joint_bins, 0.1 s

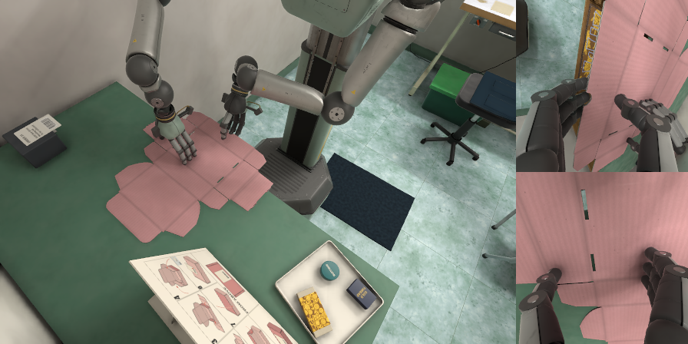R joints 64 31 -84 76 -76 -19 42, 547 -193 798, 0 1 -100, 0 100 1, 120, tips 0 -70 144, 23 68 147, 0 68 147, -23 68 146. L joints 23 -2 -70 91 -67 -103 -34, 384 -98 800, 53 11 -84, 82 16 54, 36, tips 0 28 145, 23 -26 147, 0 -26 147, -23 -27 147. Torso joints 795. Base. Camera 867 365 1577, -46 -30 -84, -63 78 7

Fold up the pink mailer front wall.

128 128 128 128 128 128 128 242 128 128 128 128 128 128 128 128 128 128 128 128 127 129 134 134 129 129 113 72 128 128 128 128 128 128 128 128 128 128 128 128 128 128 128 128
